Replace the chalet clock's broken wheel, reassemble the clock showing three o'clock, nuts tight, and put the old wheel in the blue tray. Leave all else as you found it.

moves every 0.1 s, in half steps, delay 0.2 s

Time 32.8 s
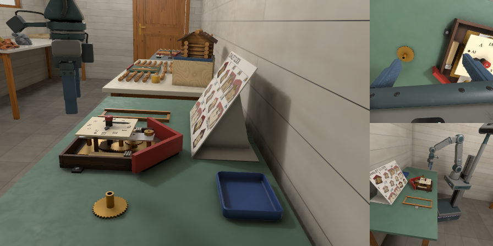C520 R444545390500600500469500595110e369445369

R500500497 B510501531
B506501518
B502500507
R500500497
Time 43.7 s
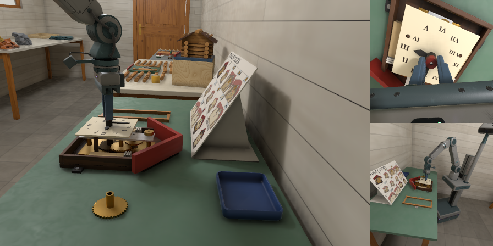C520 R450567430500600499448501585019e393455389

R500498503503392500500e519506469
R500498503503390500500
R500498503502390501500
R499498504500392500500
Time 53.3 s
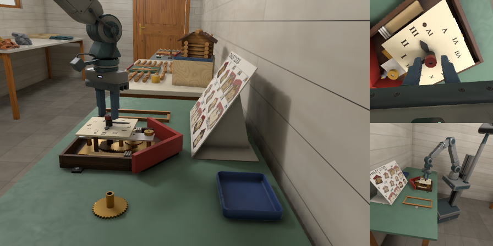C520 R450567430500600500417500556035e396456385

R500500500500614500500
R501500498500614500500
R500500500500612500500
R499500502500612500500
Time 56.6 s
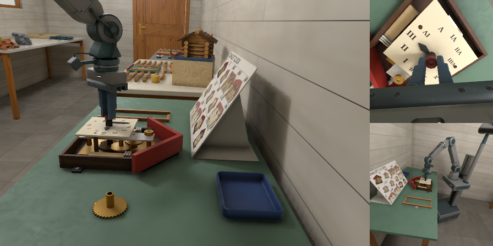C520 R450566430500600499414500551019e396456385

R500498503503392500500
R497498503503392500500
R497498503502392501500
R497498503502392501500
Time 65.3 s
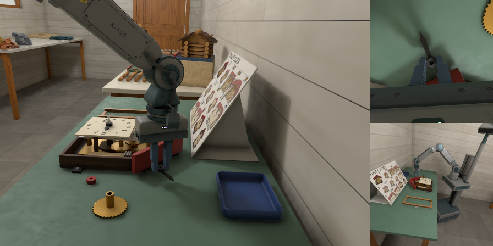C520 R490586392499600500408499461017e423478362

R500514500
hold
hold
hold
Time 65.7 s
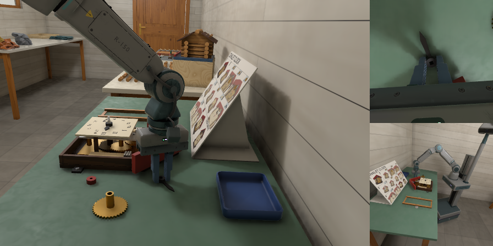C520 R490592392500600500408500461017e426481363

R500500500500500500515
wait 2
R500498500
R500494500
R500478500
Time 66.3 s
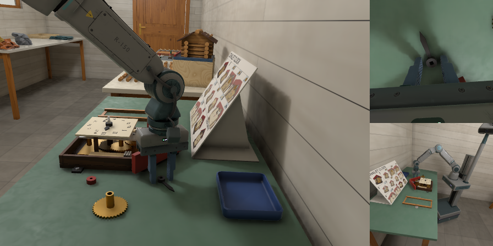C520 R490592392500600500408500461032e426481363

R497456503
R485424514500504500500
R471402527500506500500
R448404550500508500500
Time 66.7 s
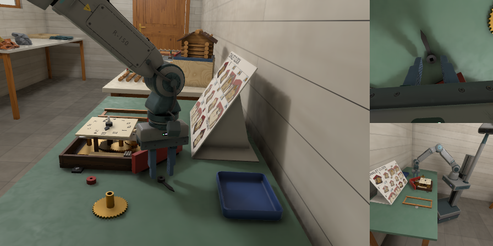C520 R490587393500600500408500461032e424479363

R429422568500508500500
R417442579500508500500
R411454584499510502500
R408466587499510502500
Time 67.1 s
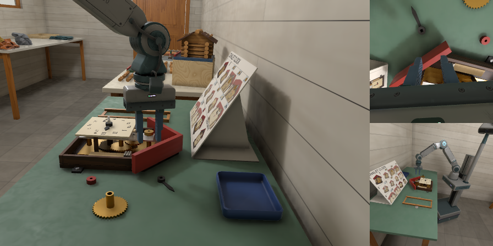C520 R480568402500600500406500466032e412466366

R409476588502508501500
R419492578502506501500
R432506563499506502500
R460522539
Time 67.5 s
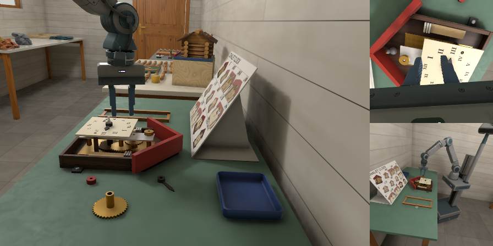C520 R460560421501600500404501473032e400457375

R483528517
R496522502502500501500
hold
hold
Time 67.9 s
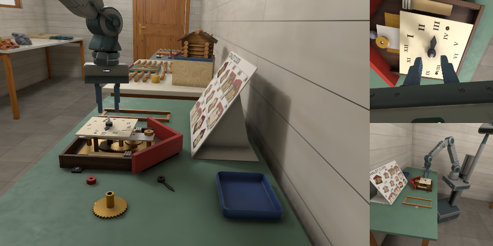C520 R450563430500600499403500475032e398456380

hold
hold
hold
R500514500500498500500e511508496
R501530498
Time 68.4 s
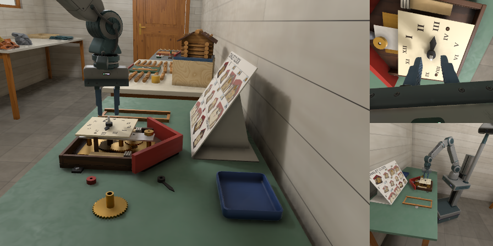C520 R450564430500600500403500475032e399456380

R501536498
R500532500
R500520500
hold
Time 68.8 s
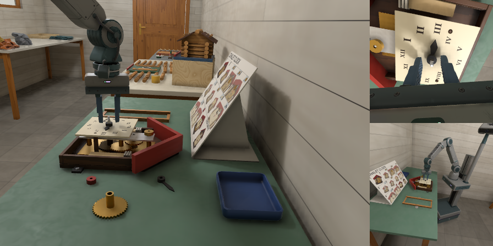C520 R451569430500600500403500475032e402459380

hold
R500498500500500500468
R500500500
hold
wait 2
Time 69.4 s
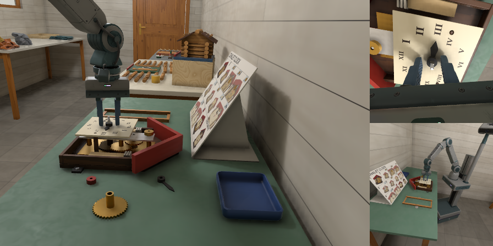C520 R451572430500600500403500475032e403459380

hold
hold
R500500500
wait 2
R500480500
R500460500
R503446497
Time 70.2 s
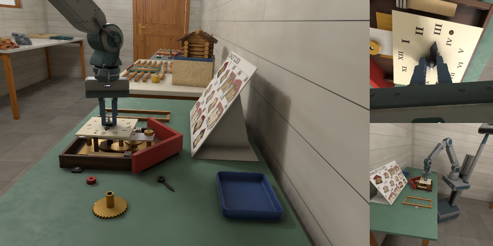C520 R451572430500600500403500475017e403459380

R508446491
R522460469500508500500
R542480443500516500500
R558500418500524500500
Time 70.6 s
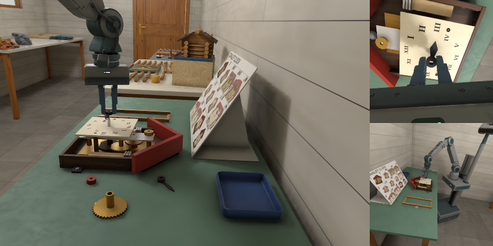C520 R451562429500600500403500475017e398456378

R569514406500530500500
R570528402500534500500
R572538403500534500500
R569546406500534500500
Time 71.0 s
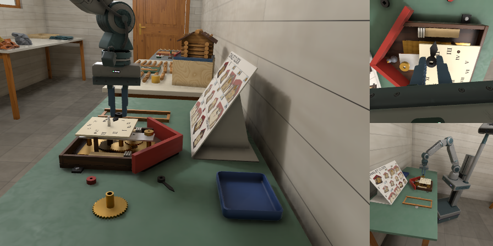C520 R463561413500600500400500491017e400457372

R565556411498532499500
R557572420498532499500
R548582433498528499500
R531582455501518498500
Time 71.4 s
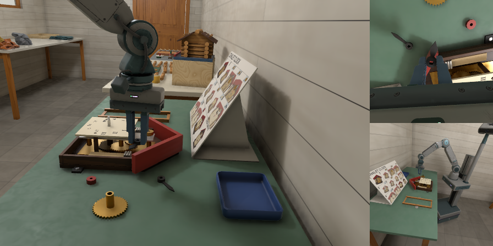C520 R477570393500600500401500516017e410463366

R514570478501508498500
R504552493
R500532500
R500516500
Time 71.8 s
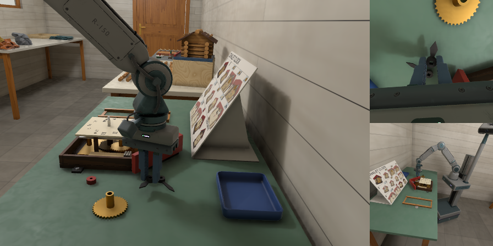C520 R485587383500600501405500531017e419473363

hold
hold
R500500500
R500500500500500500515
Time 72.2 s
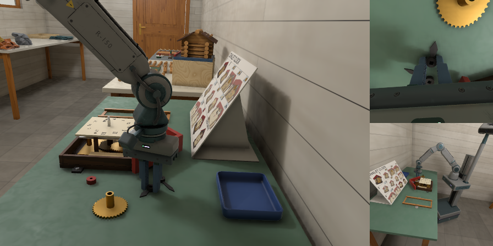C520 R485592383500600500405500530017e421475363

hold
R500498500
hold
R500496500
R500480500
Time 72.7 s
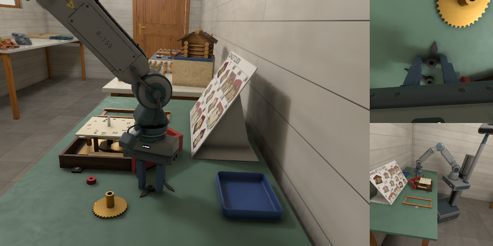C520 R485592383500600500405500531032e421475363

R499460502497500497490
R495434506488498484500
R489418512478496470500
R480420520470494458500
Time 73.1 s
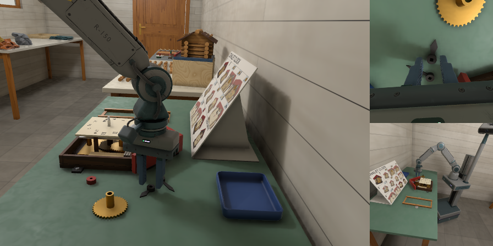C520 R485589382500600500405500531030e419473364

R473434524464494453500e405436587
R467446535464494450500e412454582
R463454539466494451500e423468573
R455458545467492450500e428480573
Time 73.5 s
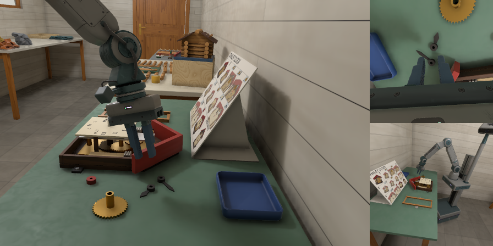C520 R481571386529594480409534523022e401458378

R447460552468490448500e437488572
R437460562471490445500e446498567
R431464573475488444500
R425472583482484444500
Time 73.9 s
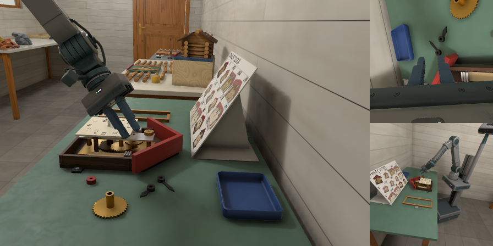C520 R471561396562569463427568506022e385453393

R418478590491480450500
R417490592500478455500e465530579
R417502592506476460500e465538586
R420516592512474465500
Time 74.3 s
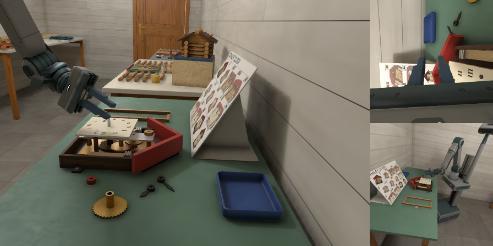C520 R455555414587534466460591489022e377455408

R424532587518470468500
R432552568517472472500
R449568543514478478500
R469568520510486485500
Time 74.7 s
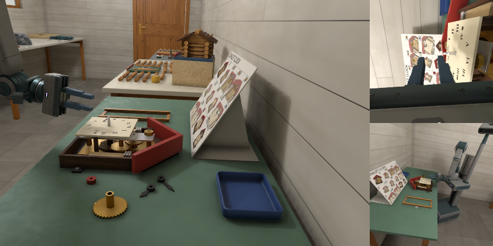C520 R438558433599511487488599493022e370465426

R486556504505492494500
R496536499
R500516497
hold
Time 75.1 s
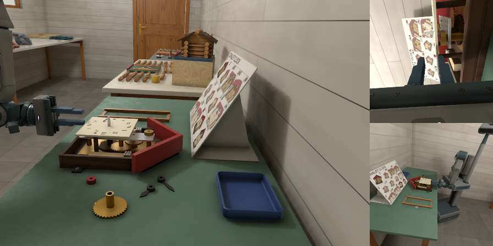C520 R430571440600500499500600500022e369484443

hold
hold
R516498500
R534498501
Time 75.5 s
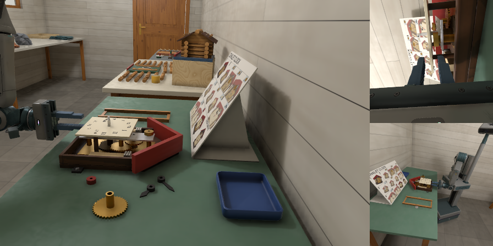C520 R430573439600500499500600500022e369486444

R541498499
R537498498
R521498500
hold
